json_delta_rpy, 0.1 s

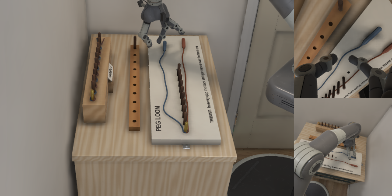R 665 194 919, -1 -3 -100, -22 -97 3, 27, tips 0 -26 176, 30 124 157, 0 24 178, -30 124 157. Base. Camera -327 1425 1862, 50 -60 -62, -76 -65 2

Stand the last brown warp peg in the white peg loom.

{"arm": {"position": {"x": 23.0, "y": -3.8, "z": -0.1}}}
